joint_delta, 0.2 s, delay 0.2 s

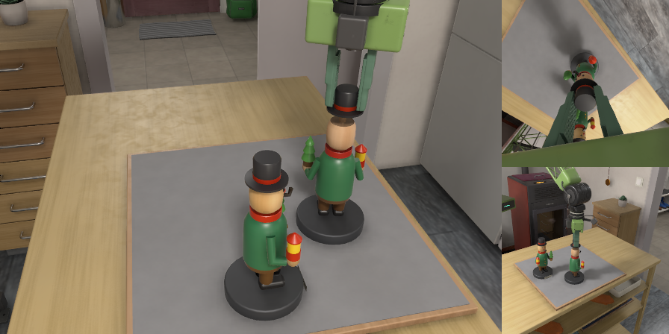R joints 10 49 81 0 50 -50, 978 -162 1033, 0 0 -100, 64 -76 0, 29. Torso joints 736. Camera 576 -571 1319, 44 70 -56, 85 -53 0

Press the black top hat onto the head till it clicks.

R499506507500487509492
